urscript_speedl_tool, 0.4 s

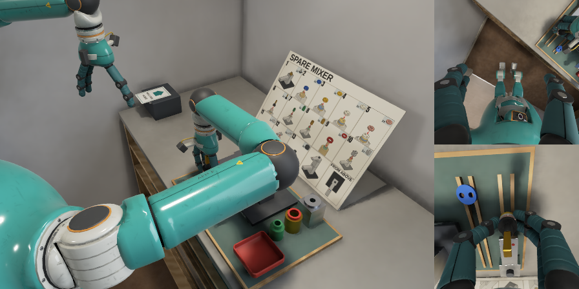R -44 681 735, 0 100 0, -50 0 86, 21, tips 0 -19 145, 12 19 146, -12 19 146. L -289 433 754, 0 100 0, 89 0 -45, 126, tips 0 75 145, 12 -74 147, -12 -74 147. Base. Camera 714, -2 62 78, 100 3 0

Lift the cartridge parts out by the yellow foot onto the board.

speedl(in_tool([0.000, 0.000, 0.000, 0.00, 0.00, 0.00]), a=5) # right
rq_move(197) # right
set_thumb([0.000, -0.026, 0.005]) # right
set_index([0.000, 0.021, 0.004]) # right
set_middle([0.000, 0.022, 0.004]) # right
speedl(in_tool([0.000, 0.000, 0.000, 0.00, 0.00, 0.00]), a=5) # left
rq_move(0) # left
set_thumb([0.000, 0.000, 0.000]) # left
set_index([0.000, 0.000, 0.000]) # left
set_middle([0.000, 0.000, 0.000]) # left
set_base([0.000, 0.000, 0.000])
